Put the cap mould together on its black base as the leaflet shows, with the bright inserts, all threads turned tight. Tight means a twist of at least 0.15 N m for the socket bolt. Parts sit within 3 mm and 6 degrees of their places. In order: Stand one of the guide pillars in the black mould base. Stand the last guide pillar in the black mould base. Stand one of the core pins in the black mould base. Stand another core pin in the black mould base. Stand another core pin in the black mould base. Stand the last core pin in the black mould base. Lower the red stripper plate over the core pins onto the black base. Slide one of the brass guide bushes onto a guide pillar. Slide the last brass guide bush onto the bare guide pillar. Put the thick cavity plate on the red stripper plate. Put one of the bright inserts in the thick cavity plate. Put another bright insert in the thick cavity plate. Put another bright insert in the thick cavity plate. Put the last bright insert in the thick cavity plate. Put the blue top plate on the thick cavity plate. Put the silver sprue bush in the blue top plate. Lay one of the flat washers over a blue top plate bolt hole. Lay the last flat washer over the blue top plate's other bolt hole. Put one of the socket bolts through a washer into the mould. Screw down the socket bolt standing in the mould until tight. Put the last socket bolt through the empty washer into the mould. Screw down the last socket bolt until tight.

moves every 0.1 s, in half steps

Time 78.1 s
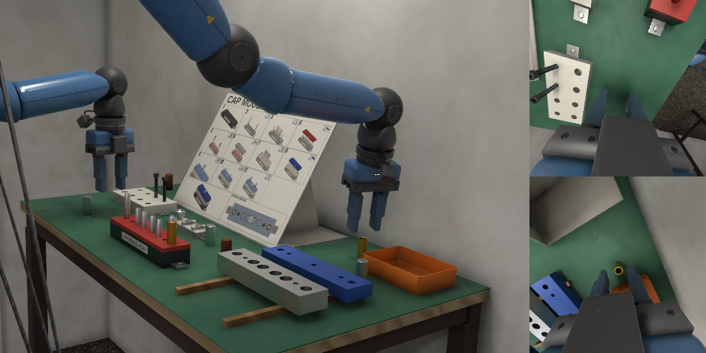C511 R549585560496599514595500531036e485505514 L418585617500600500425500433038e359529563

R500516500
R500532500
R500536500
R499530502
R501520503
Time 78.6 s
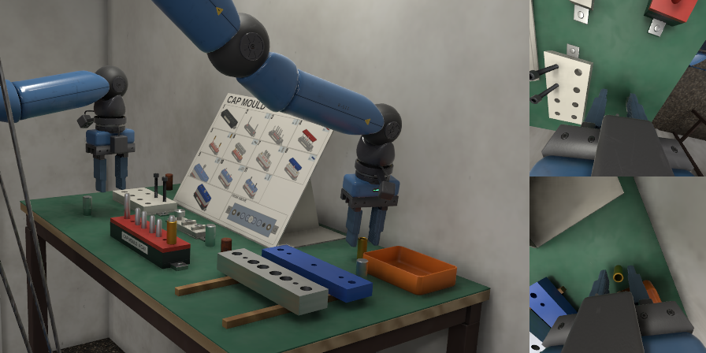C511 R549593560495599514595500531036e489501516 L418585617500600500425500433038e359529563

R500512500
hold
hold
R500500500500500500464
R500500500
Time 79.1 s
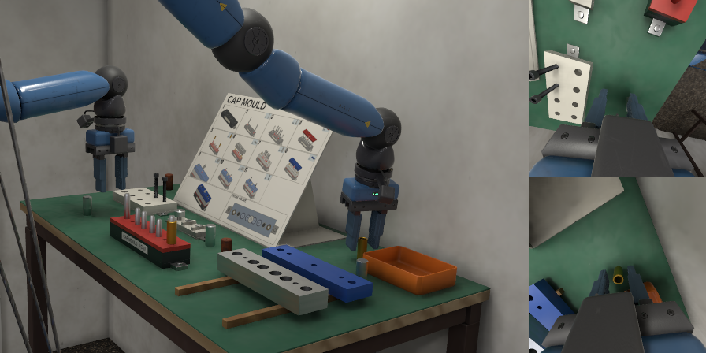C511 R550594560495599514595500531036e490499517 L418585617500600500425500433038e359529563

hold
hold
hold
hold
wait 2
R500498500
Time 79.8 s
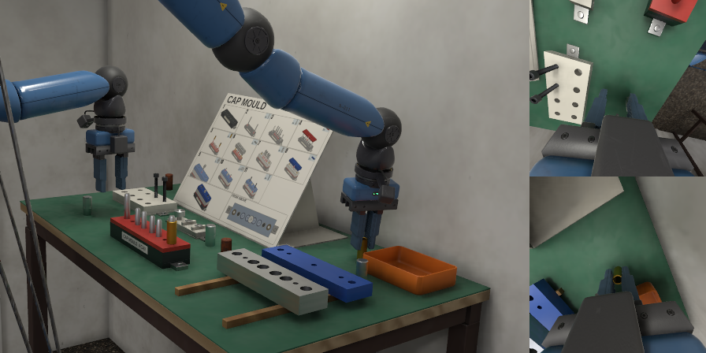C511 R550594560495599514595500531017e490499517 L418585617500600500425500433038e359529563

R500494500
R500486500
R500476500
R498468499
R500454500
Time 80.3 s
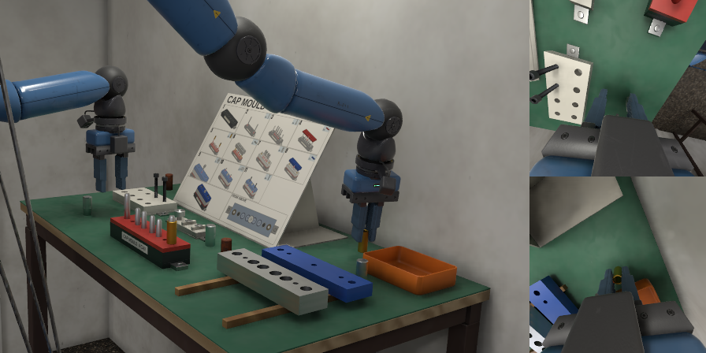C511 R550589561496599514595500531017e487503515 L418585617500600500425500433038e359529563

R496444501
R473442499
R442446497499498502500
R416458498
R401468499500496500500
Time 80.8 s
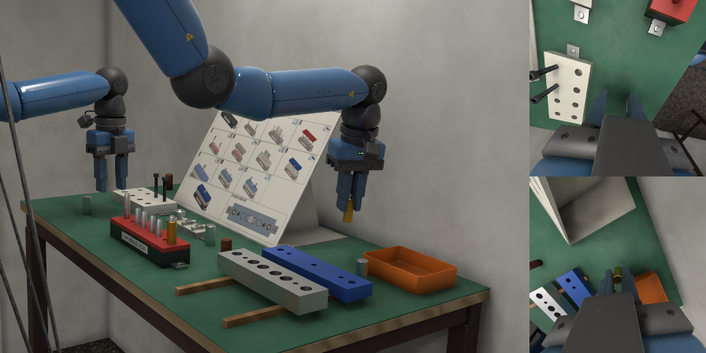C511 R539575560495599514595500532017e473515510 L418585617500600500425500433038e359529563

R394476499
R394480501499498502500
R392484505499498502500
R394488507499496502500
R393490509
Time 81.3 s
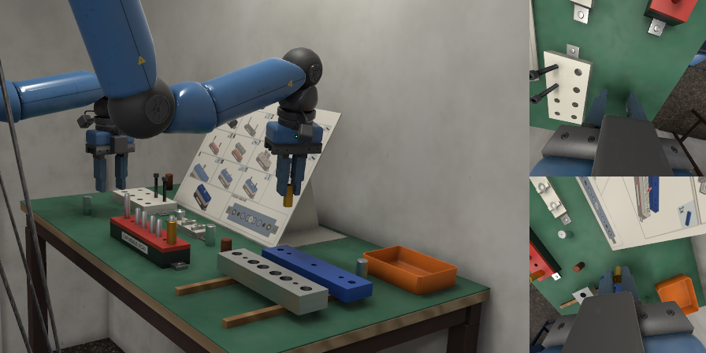C511 R510569561496599514594499534017e453525502 L418585617500600500425500433038e359529563

R394490514
R393490516499498502500
R392492519499496502500
R395494523
R396496525502498501500
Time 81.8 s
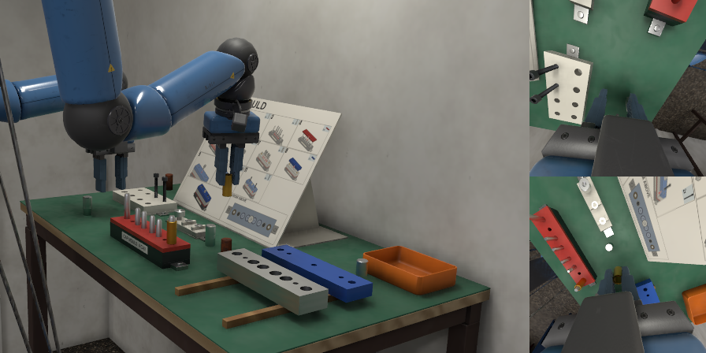C511 R481566565495599513593500536017e439529495 L418585617500600500425500433038e359529563

R395496527502496501500
R396498530
R397498534501498503500
R396502536501498503500
R398504538499496502500
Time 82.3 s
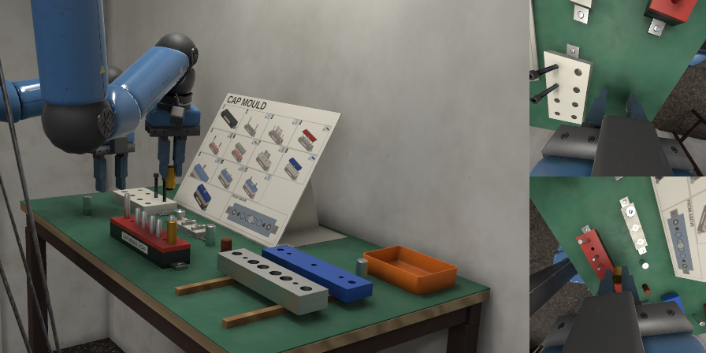C511 R454565573495599514593499538017e434529492 L418585617500600500425500433038e359529563

R401508540499496502500
R413514535
R431520527501498503500
R461520516
R487518508500498500500
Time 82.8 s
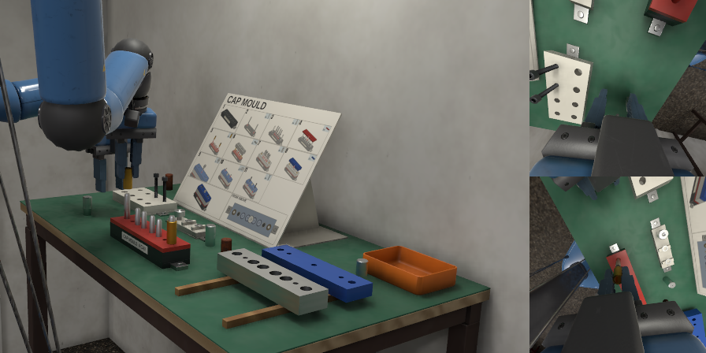C511 R434569581494599514592500540017e432529495 L418585617500600500425500433038e359529563

R499512502
hold
hold
hold
R497500501502500501500
R499502502
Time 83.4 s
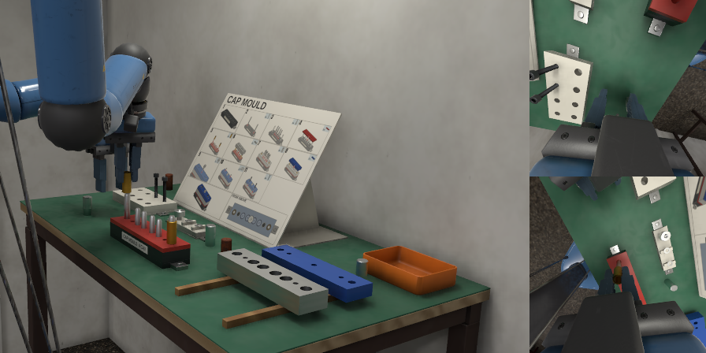C511 R433571581494599514591500541017e432529495 L418585617500600500425500433038e359529563

R499506502
R500508500
R500506500
R500504500
R500502500
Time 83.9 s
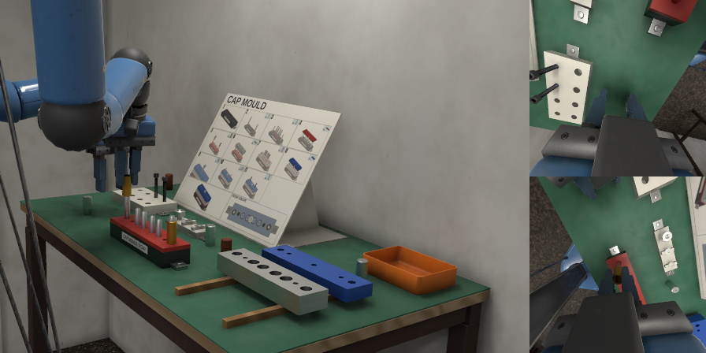C511 R434573582494599514591500541017e432529495 L418585617500600500425500433038e359529563

hold
hold
R500508500
R500516500
R498518499
R498518499
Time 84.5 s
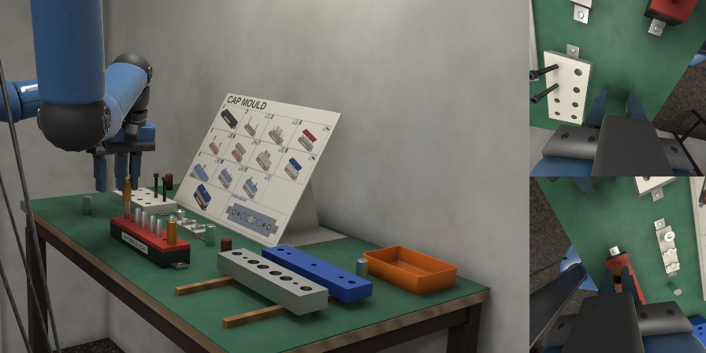C511 R433576582494599514591500541017e432529494 L418585617500600500425500433038e359529563

R500528500
R500536500
R500530500
R500522500
R500514500
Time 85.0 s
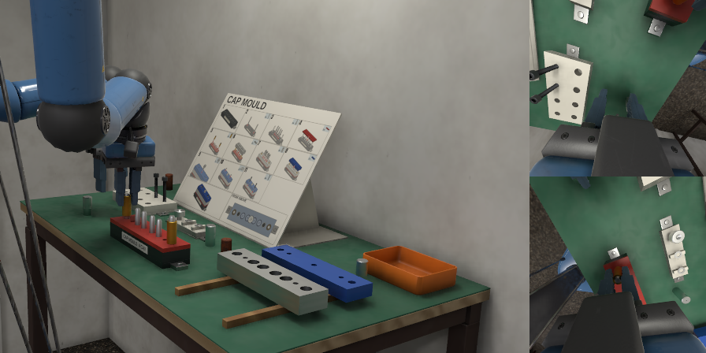C511 R433583582494599514591500541017e432529494 L418585617500600500425500433038e359529563

R500506500500500500510
R500502500
hold
hold
hold
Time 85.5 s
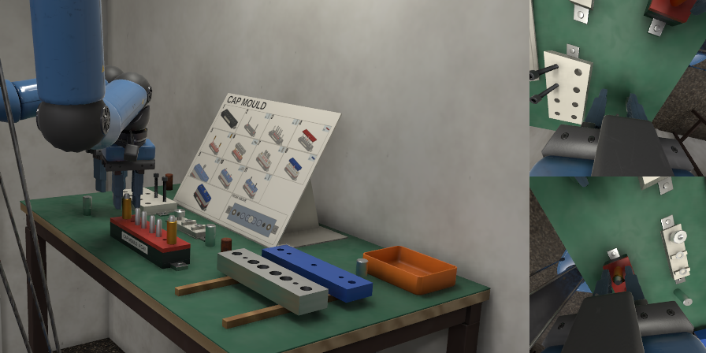C511 R434584582494599514591500541027e432529494 L418585617500600500425500433038e359529563

hold
R498498499
R498490499
R501480498
R500464500
R503452497
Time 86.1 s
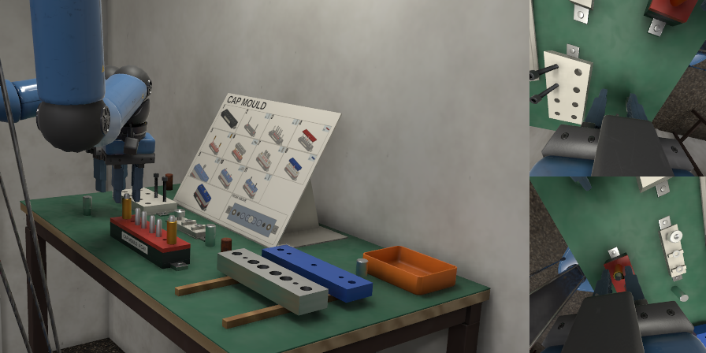C511 R433580581494599514591500541027e432529494 L418585617500600500425500433038e359529563

R522456478498498499500
R546468454496494499540
R565482436494492498540
R575490425495494496540
R578496421495494496540
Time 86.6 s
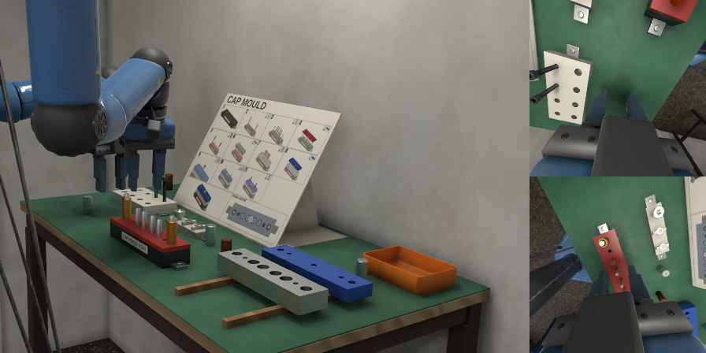C511 R446572569495599511589500545045e432530486 L418585617500600500425500433038e359529563

R578498421495494496529
R580502422495494496500
R580504422497494497500 L500500500
R580504422497494497500
R579506420495494496500
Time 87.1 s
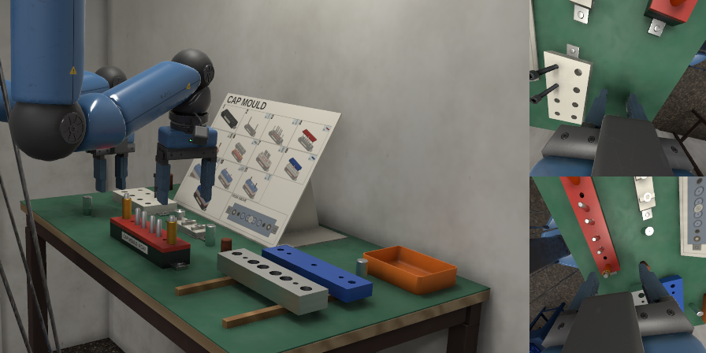C511 R468572547496600508587500550074e427529478 L418585617500600500425500433038e359529563

R579510420495496496500
R581510420495496496500
R580512422495494496500
R580514422495494496500
R578520421495494496500
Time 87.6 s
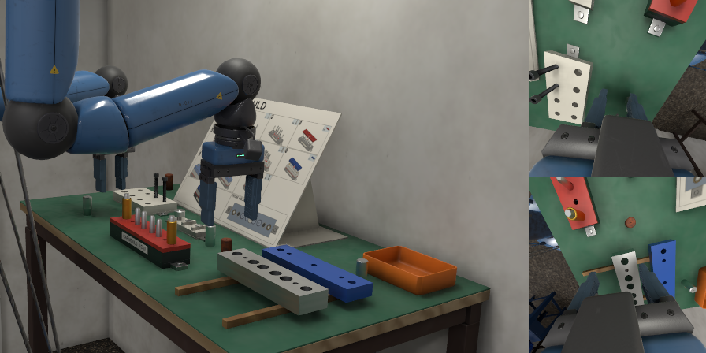C511 R489575526498600505584499554074e425529480 L418585617500600500425500433038e359529563

R577524425493494495500
R567532435493494495500
R552540448495494496500
R530536470496496499500
R510526491
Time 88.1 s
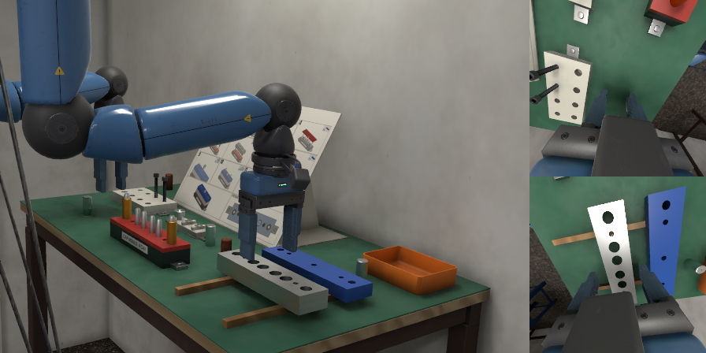C511 R504584511499600501581500558074e430530483 L418585617500600500425500433038e359529563

R503512499
R500504500
hold
hold
R500510500501498498500
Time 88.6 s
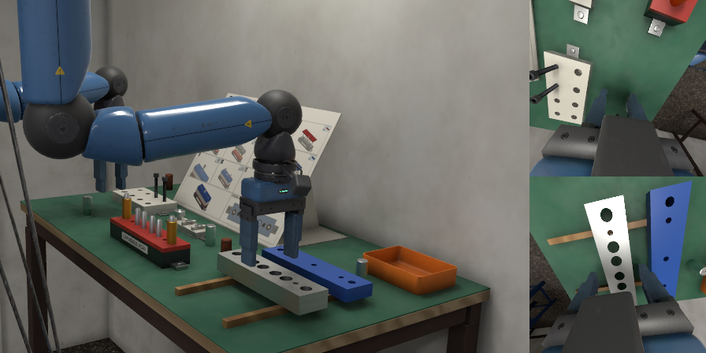C511 R505585511500600500581500559074e430530483 L418585617500600500425500433038e359529563

R500522500
R499532502
R501538503
R499532502
R500522500
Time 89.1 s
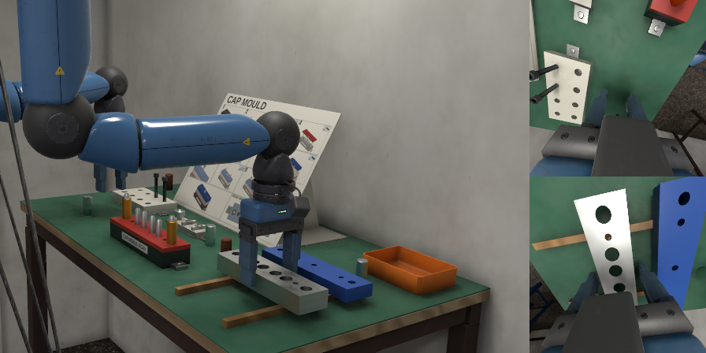C511 R505594511500600500581500559074e430530483 L418585617500600500425500433038e359529563

R500514500
R500506500
R500502500
hold
R500500500500500500460
R500500500500500500460
R500500500500500500460
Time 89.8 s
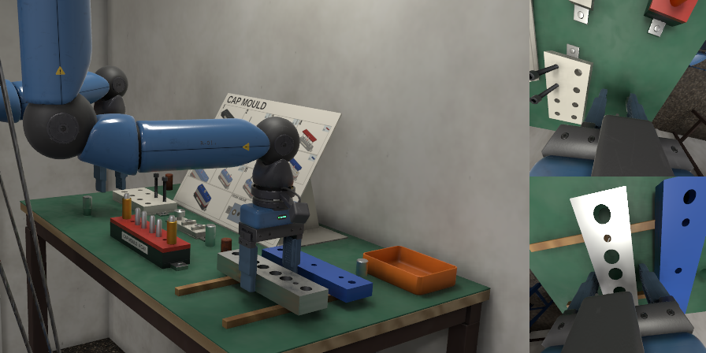C511 R505596511500600500581500559074e430530483 L418585617500600500425500433038e359529563

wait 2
R500498500500500500460
R500498500500500500490
R500498500500500500490
R500494500500500500490
R500484500
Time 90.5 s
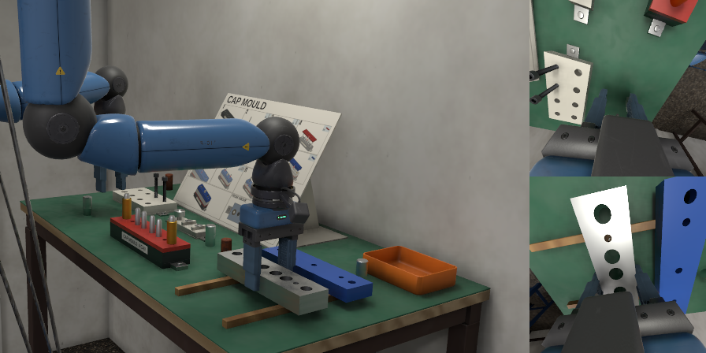C511 R505596511500600500581500559056e430530483 L418585617500600500425500433038e359529563

R500466500
R500446500
R490436509
R472430524
R454436541
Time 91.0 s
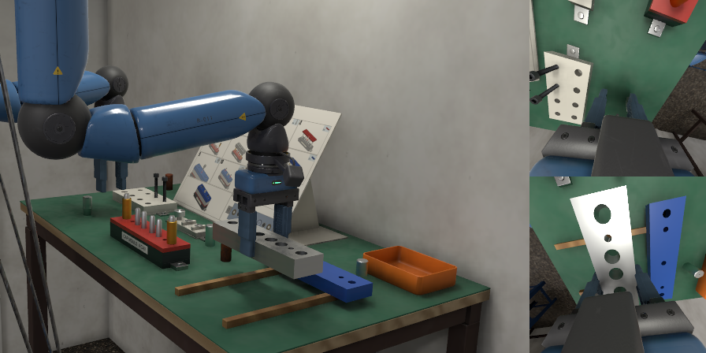C511 R501581514500600500581500559056e428530483 L418585617500600500425500433038e359529563

R439450553
R430464560
R427472563
R426474565
R426478565
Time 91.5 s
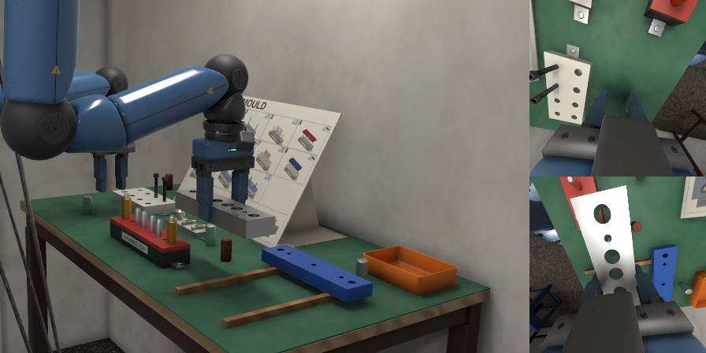C511 R482573531501600500581500559056e424529478 L418585617500600500425500433038e359529563

R426482565
R426484567
R426486567
R424490567
R424494567
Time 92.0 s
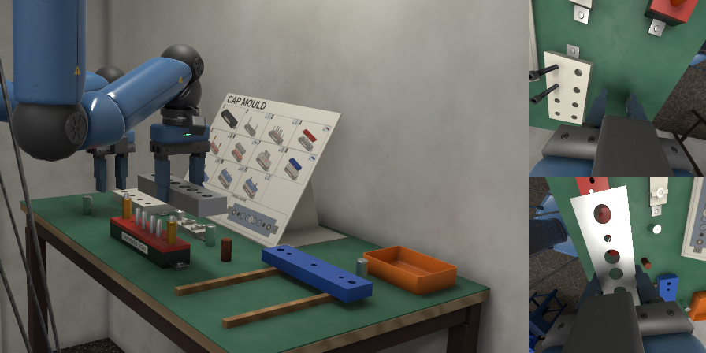C511 R462571549501600500581500559056e428529478 L418585617500600500425500433038e359529563

R425496569
R431502563
R442512550
R462518531
R485516514
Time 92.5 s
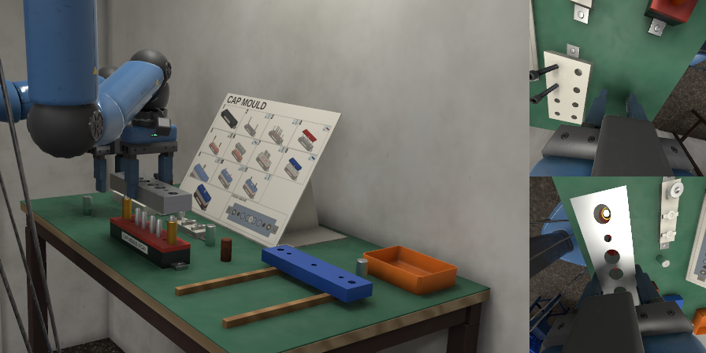C511 R447574562500600500581500559056e431530485 L418585617500600500425500433038e359529563

R497510503
R500502500
hold
hold
R499496502500502500500
R499500502
